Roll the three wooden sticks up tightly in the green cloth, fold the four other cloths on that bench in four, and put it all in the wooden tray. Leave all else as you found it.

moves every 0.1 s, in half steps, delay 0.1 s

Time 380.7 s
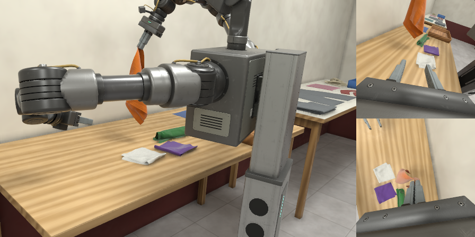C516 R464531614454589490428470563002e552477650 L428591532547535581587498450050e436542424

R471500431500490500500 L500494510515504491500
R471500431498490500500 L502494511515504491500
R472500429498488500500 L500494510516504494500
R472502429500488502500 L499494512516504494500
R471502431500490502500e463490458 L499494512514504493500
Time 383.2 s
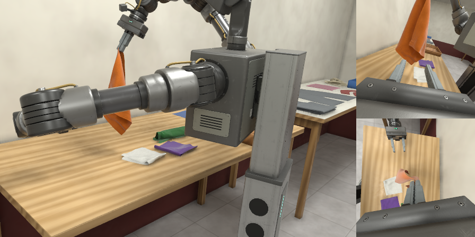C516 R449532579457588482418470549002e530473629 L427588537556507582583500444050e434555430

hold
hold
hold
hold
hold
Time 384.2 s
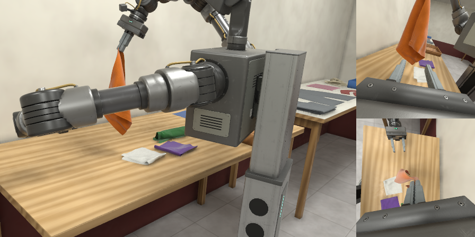C516 R449532579457588482418470549002e530473629 L427588537556507582583500444050e434555430

hold
hold
hold
hold
hold
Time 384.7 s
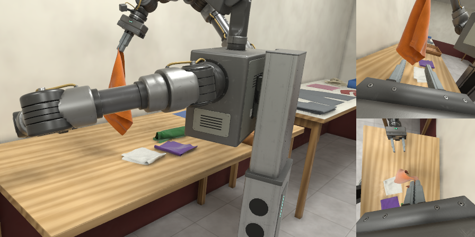C516 R449532579457588482418470549002e530473629 L427588537556507582583500444050e434555430

hold
hold
hold
hold
hold
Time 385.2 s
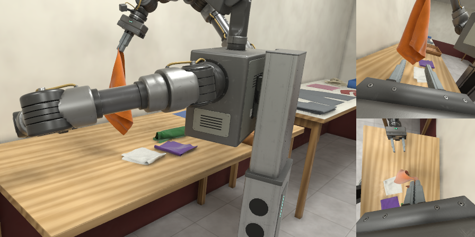C516 R449532579457588482418470549002e530473629 L427588537556507582583500444050e434555430

hold
hold
hold
hold
hold
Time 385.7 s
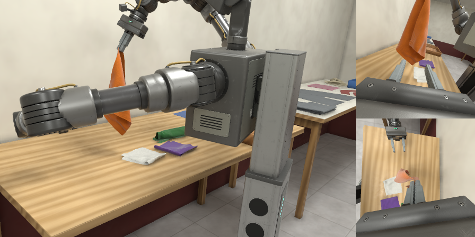C516 R449532579457588482418470549002e530473629 L427588537556507582583500444050e434555430

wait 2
R502498500498502500500
R502498500498506500500
R500500500496510499500
R500500500492516498500
R500500500491522496500
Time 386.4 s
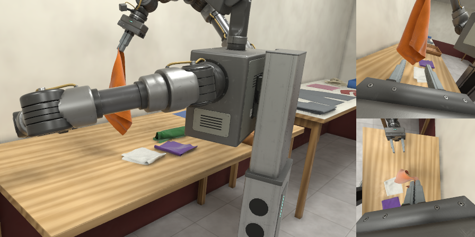C516 R449532579456588483420471553002e530473629 L427588537556507582583500444050e434555430

R502500500491526496500
R500500498489526495500
R500500498489526495500
R500500500489526495500
R500500500489528495500
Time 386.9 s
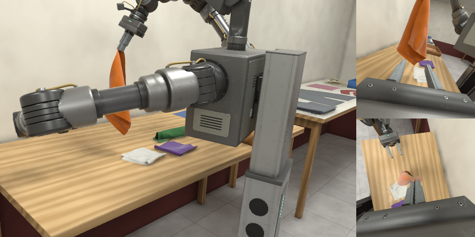C516 R449532579456588484432479571002e529474629 L427588537556507582583500444050e434555430

R500500500489526495500
R502500500491526496500
R502500500491526496500
R500498500489528495500
R500498500489528495500
